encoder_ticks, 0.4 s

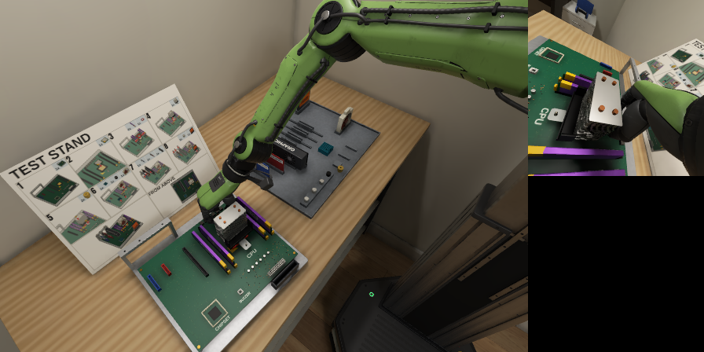R joints -51 75 79 -5 96, 282 -613 58, 2 0 -100, 90 -44 2, 11, tips 13 28 125, 18 63 126, 7 45 70, -10 42 62. Torso joints 829. Base. Camera 523 -263 730, -48 -40 -78, -63 77 0
1471,2905,2942,1995,3144,11,13,28,125,18,63,126,7,45,70,-10,42,62,829,0,0,2048

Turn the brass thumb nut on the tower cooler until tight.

1471,2905,2942,1994,3144,0,6,40,124,25,52,124,7,45,69,-10,42,62,829,0,0,2048
